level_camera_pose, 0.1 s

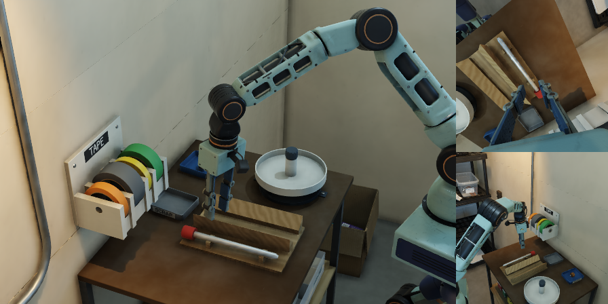R -37 1030 1312, -9 100 0, -67 -6 -74, 37. Base. Camera 1176, -1 56 83, 100 1 0
R491758578491600500433494426037 B500500500

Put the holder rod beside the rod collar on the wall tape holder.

R493760578494600500444497417034
